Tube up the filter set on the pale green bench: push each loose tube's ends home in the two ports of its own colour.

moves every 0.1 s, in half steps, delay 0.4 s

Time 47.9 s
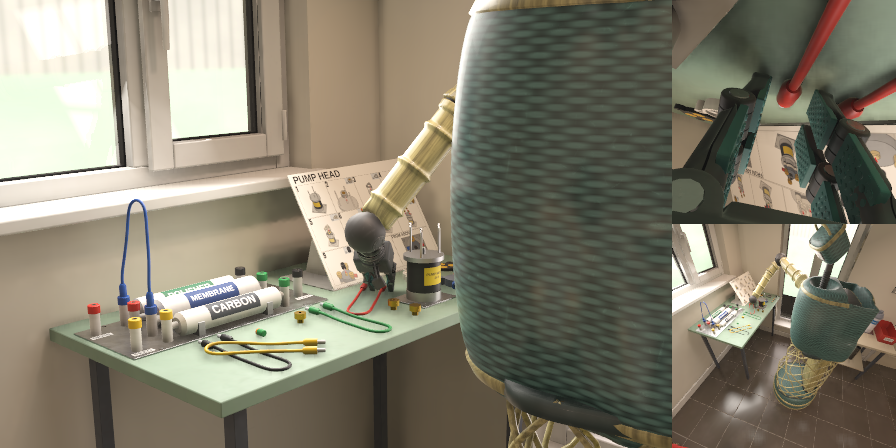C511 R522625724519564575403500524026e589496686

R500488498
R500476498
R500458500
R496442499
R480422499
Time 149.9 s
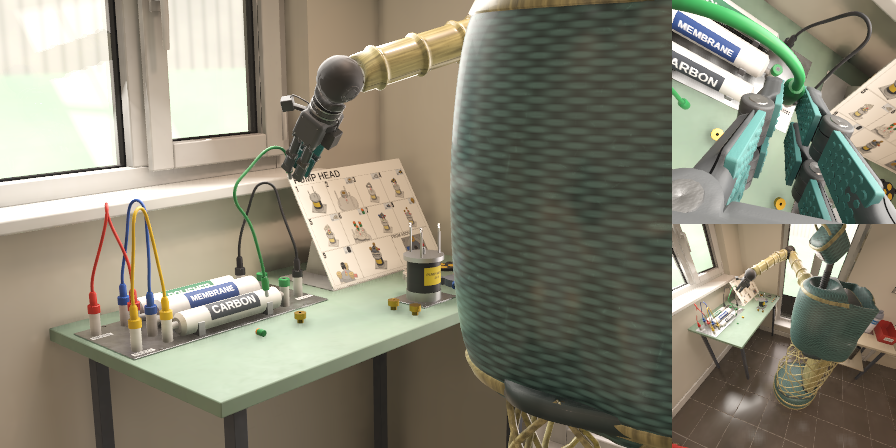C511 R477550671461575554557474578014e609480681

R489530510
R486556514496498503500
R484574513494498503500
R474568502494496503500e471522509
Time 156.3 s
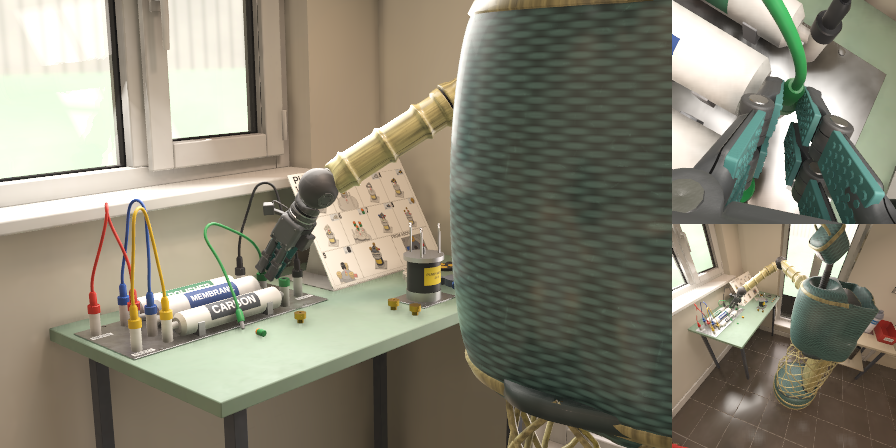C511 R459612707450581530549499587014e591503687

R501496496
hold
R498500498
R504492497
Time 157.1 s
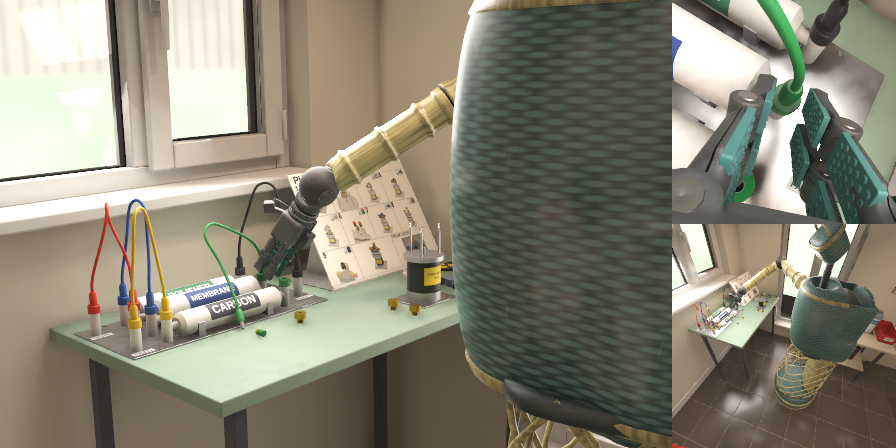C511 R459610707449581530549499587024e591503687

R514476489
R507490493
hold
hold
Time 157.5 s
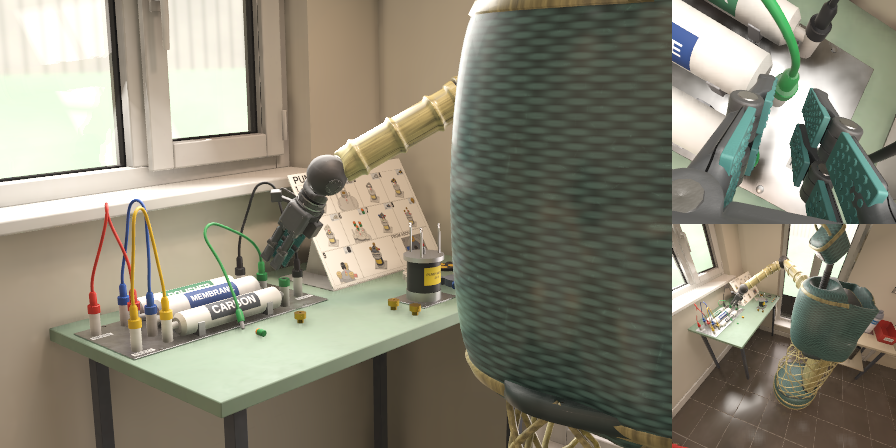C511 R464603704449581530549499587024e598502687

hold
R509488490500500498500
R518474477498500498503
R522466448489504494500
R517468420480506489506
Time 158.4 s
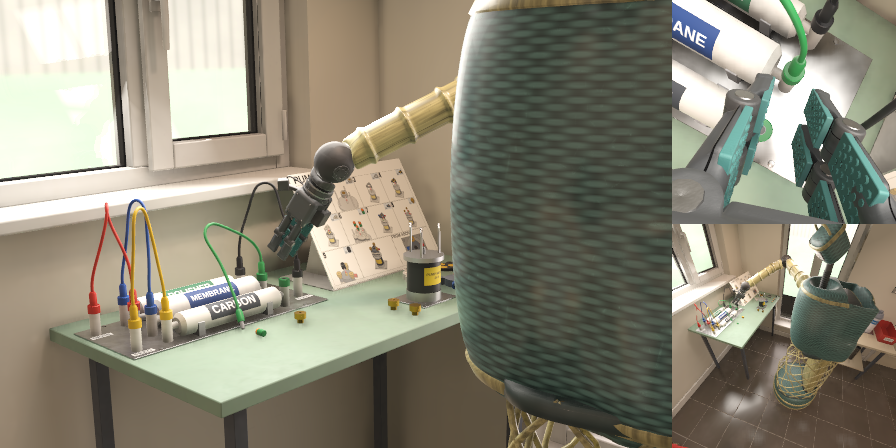C511 R468597698451583527550501586027e605499686

R456560408459512472500
R457566424468510479500
R467558451480506487500
R482542475491504493500
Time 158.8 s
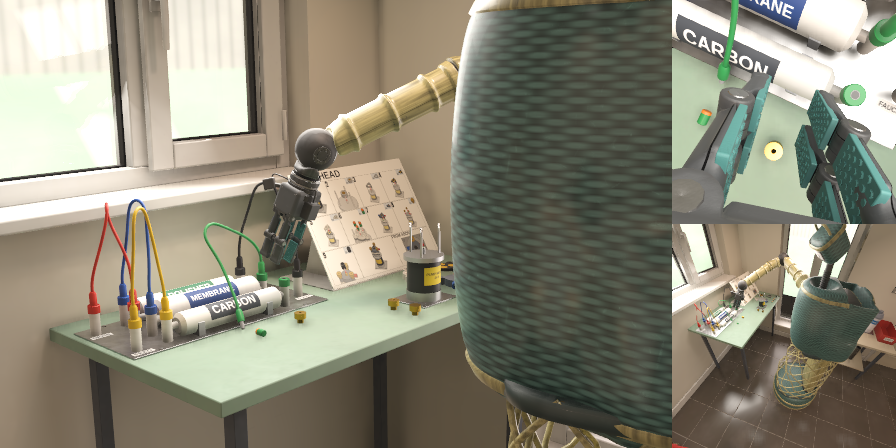C511 R465596675465594507559516579032e593494686

R492522489
R497506496498500500500
hold
hold
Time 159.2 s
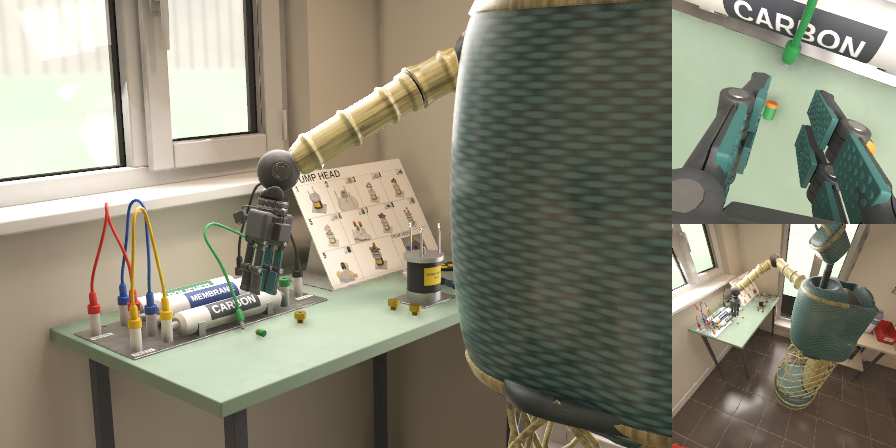C511 R456609659481597486568524570032e572497685

R496506501
R492514503
R485528505
R479536508502500500500
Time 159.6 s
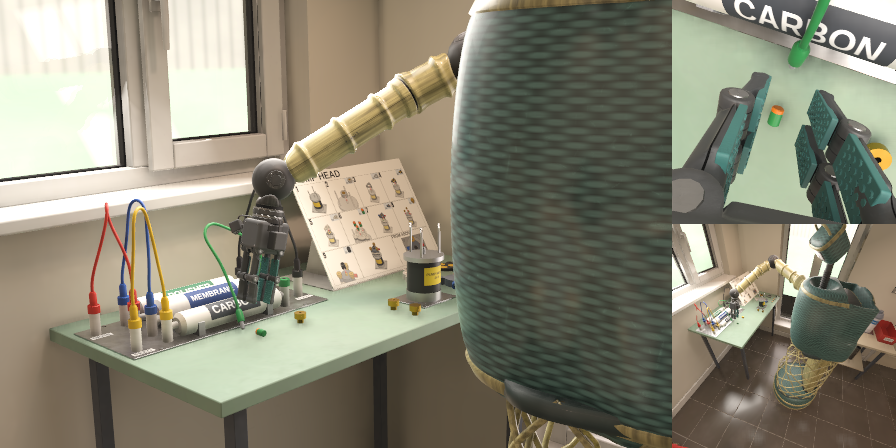C511 R455612658482597484568524569032e569499684

R479532508
R485522507
R490512504
R496508501
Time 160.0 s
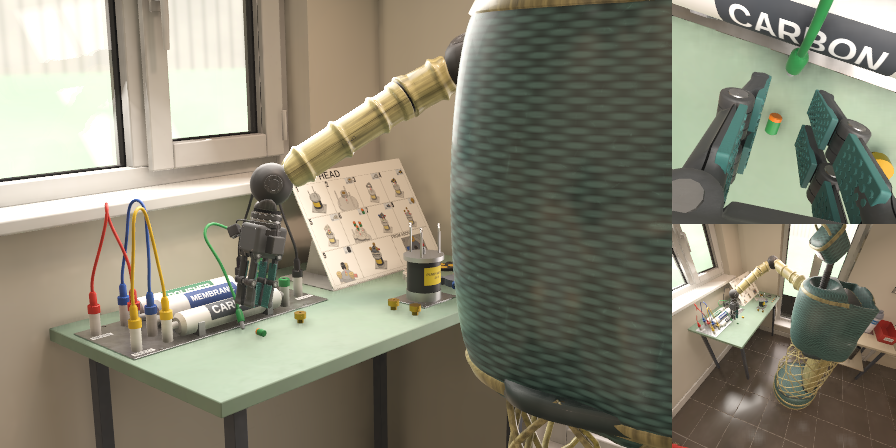C511 R453616658482597484568524569032e567501684

hold
hold
R500498498500500500468
hold
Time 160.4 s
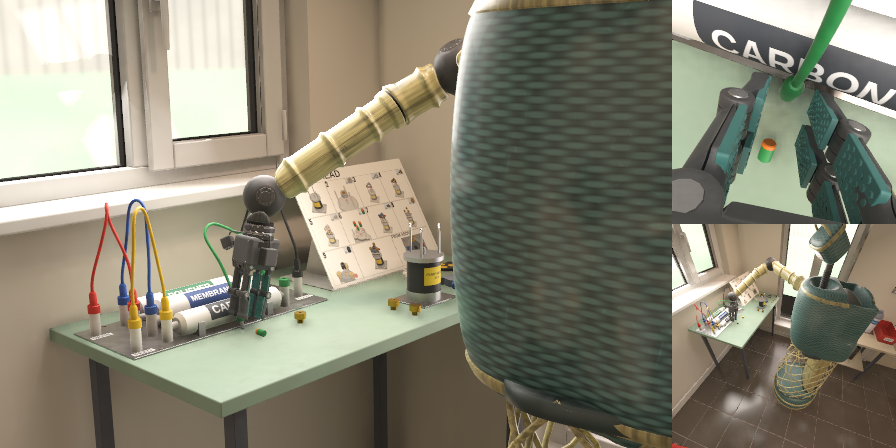C511 R450621660482597485568524569032e562504683

hold
hold
hold
hold
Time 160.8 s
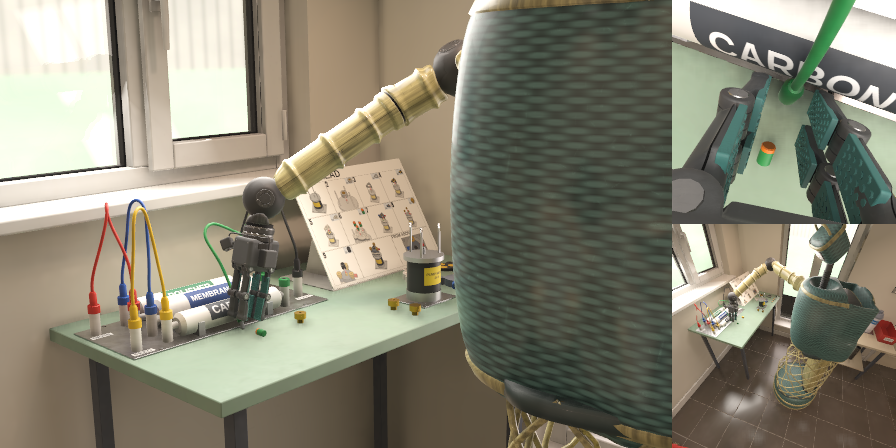C511 R450622660482597485568524569032e562504683

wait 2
R506490497
R512480496
R517458495504502501500
R522436496509502503500
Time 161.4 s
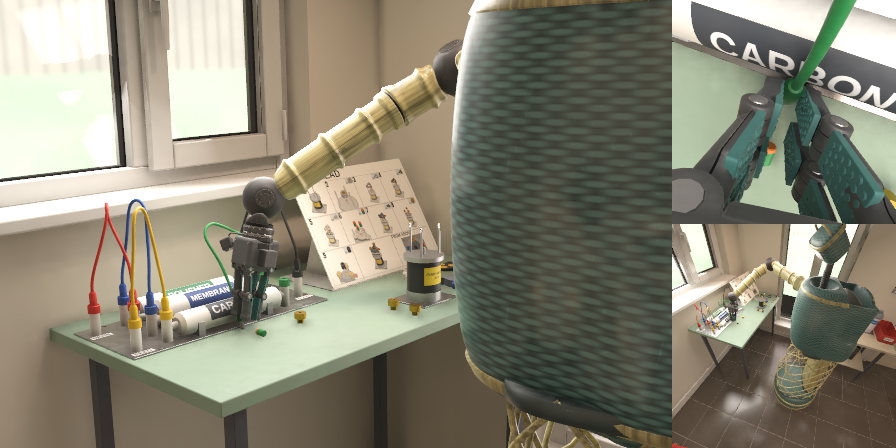C511 R449622660482597485568524569013e562504683

R524418510517502507500
R527412528528506511500e559446500
R535422551539508514500e567454501
R546442571545510517500
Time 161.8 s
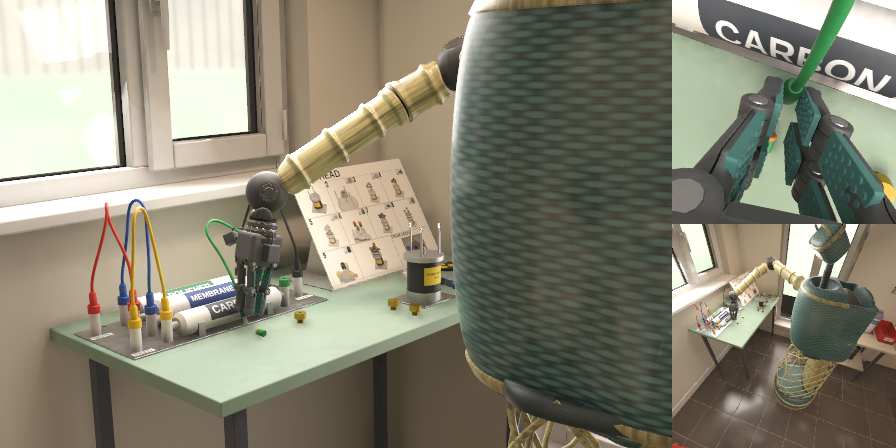C511 R452617660481597486569523569013e565501684

R549464585546510519500
R546486592543508517500
R535510589537508514500e550526508
R527526579526506510500e538532508
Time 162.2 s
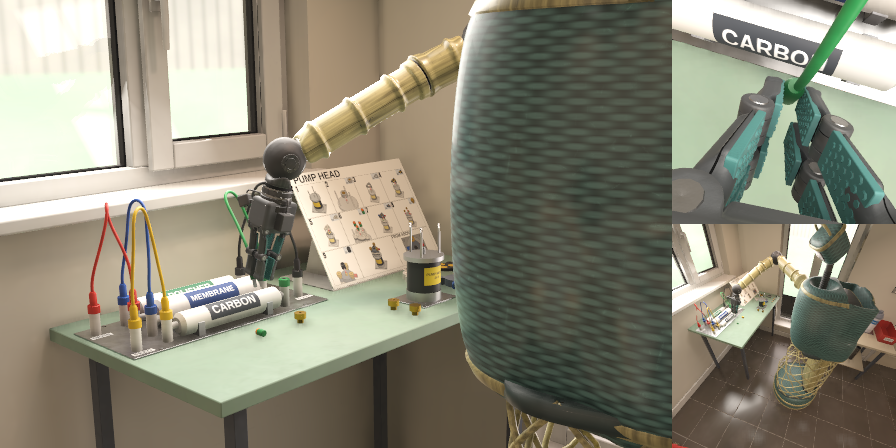C511 R458600666473596506570515570013e578490684

R519528554515504506500e519526505
R511522529
R504510510502500500500
hold
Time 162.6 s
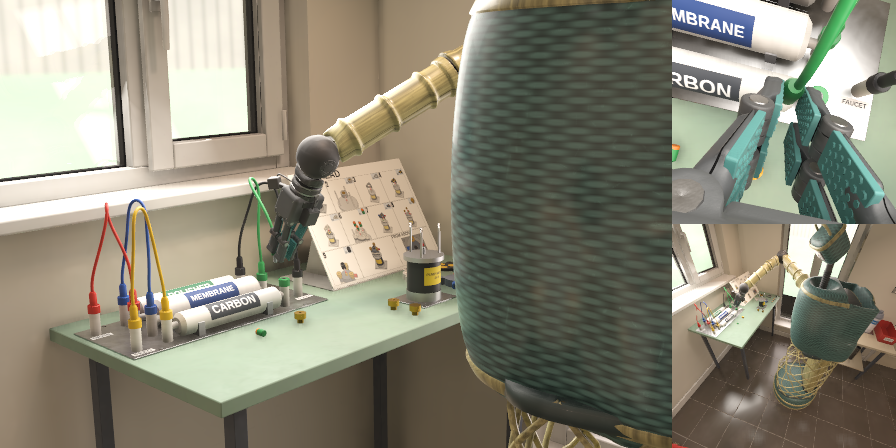C511 R468596684463585536573503568013e593490685

R500500498
hold
hold
hold
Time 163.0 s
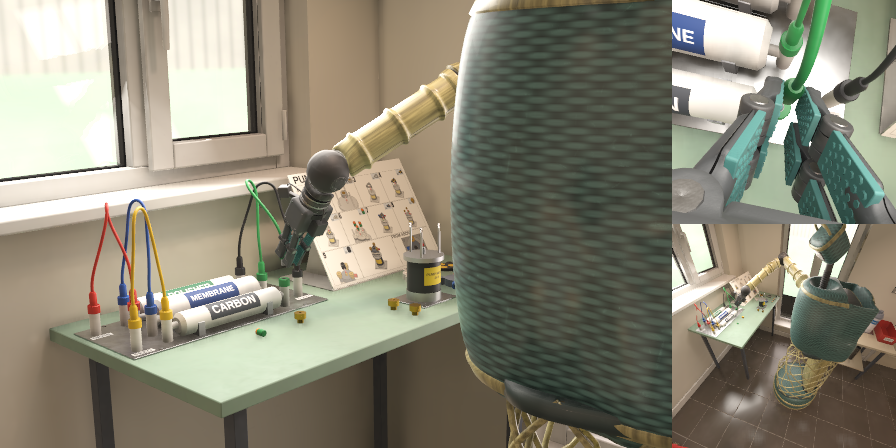C511 R471600692461582542574500567013e596494686

R500504498
R500512498
R500524498
R500530498
R500526498
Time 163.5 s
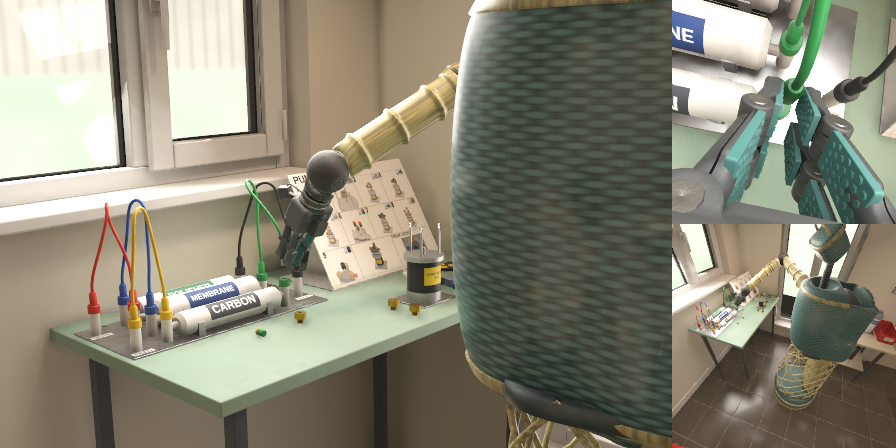C511 R471600692461582542574500567013e596494686

R500520498
R500514498
R500508500
hold
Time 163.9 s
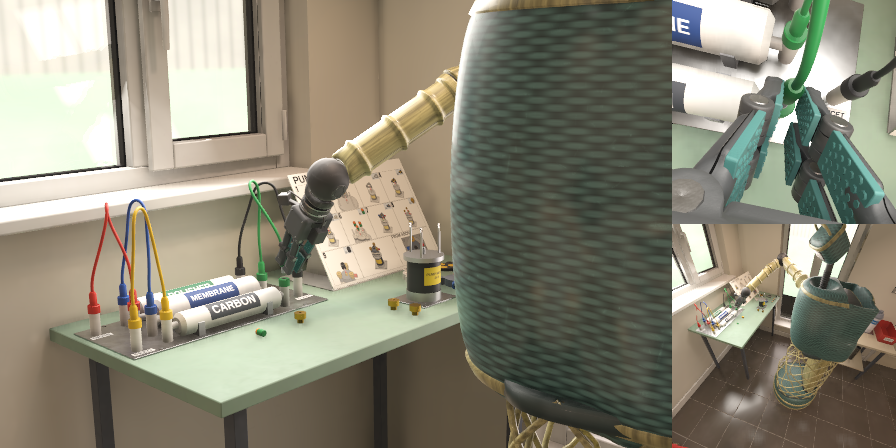C511 R471605692461582542574500567013e593495686

hold
R500506498
R500510498
R498516500
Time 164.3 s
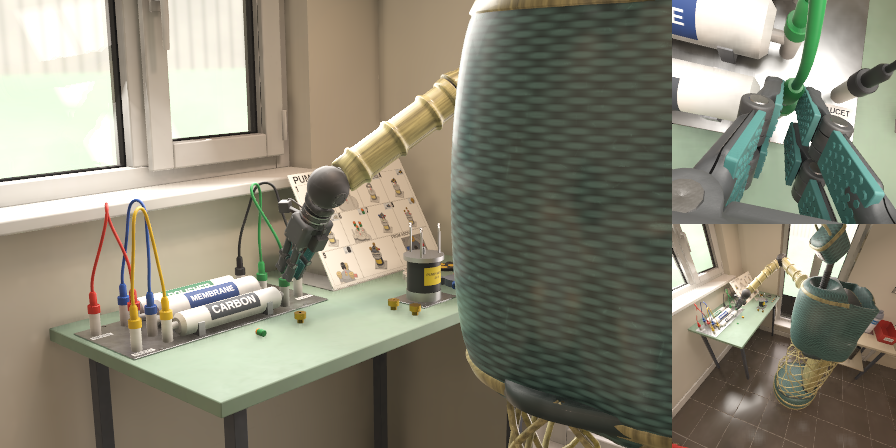C511 R471608692461582543574500567013e592497686

R498524500498500498500
R498532500495500497500e488516502
R498534500
R500538500
R500546500493498495500
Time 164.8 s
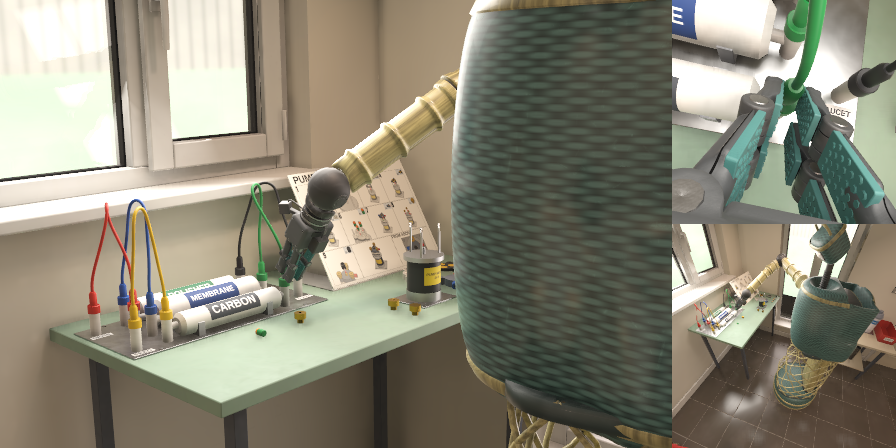C511 R471609692461581543574500567013e592497686

R500548500
R500548500
R498542502
R498534500
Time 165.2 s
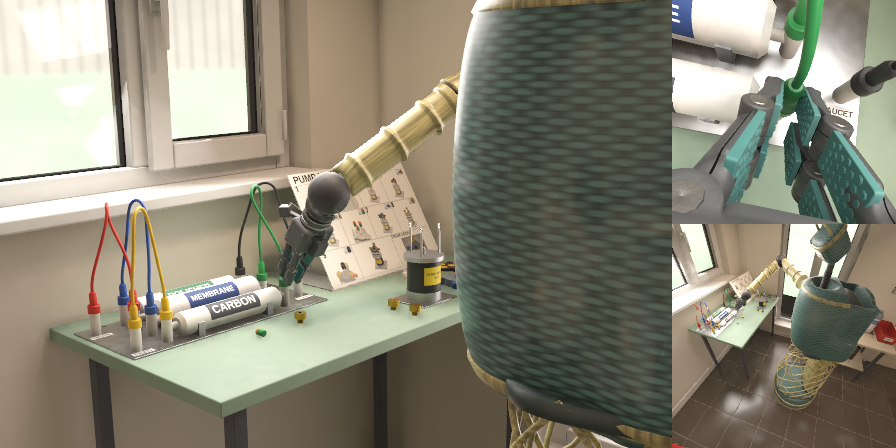C511 R471610692460580544574500567013e591499687

R498524500
R498512500493500495500
R500500500495500497500
R500492498498500498500
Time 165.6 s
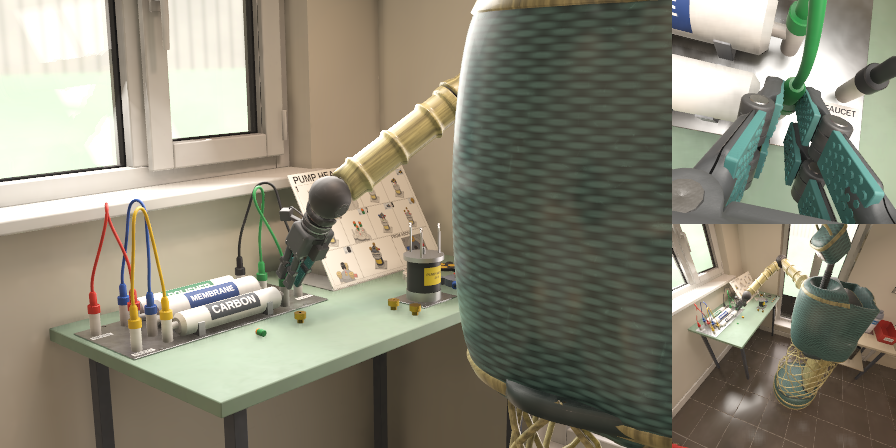C511 R471612692460580544574500567013e591500687

R498490498500500500500
R500490498
hold
hold
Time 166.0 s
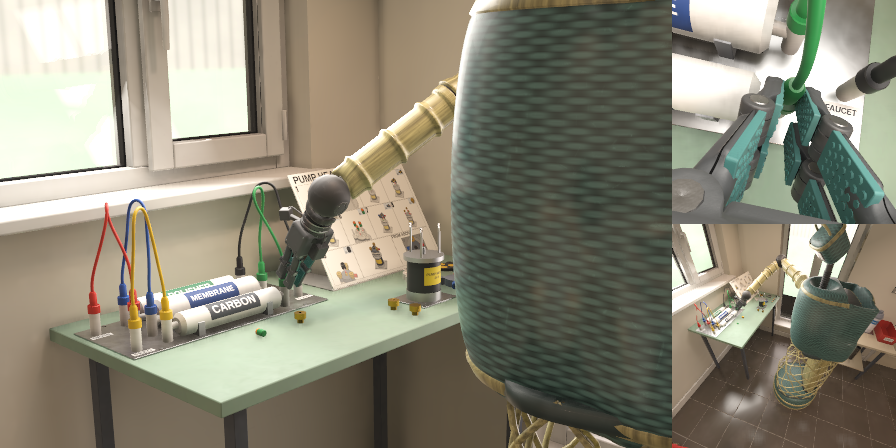C511 R471612692461581543574500567013e591499687

R500490498502500502510
hold
hold
R501498496
R501498496
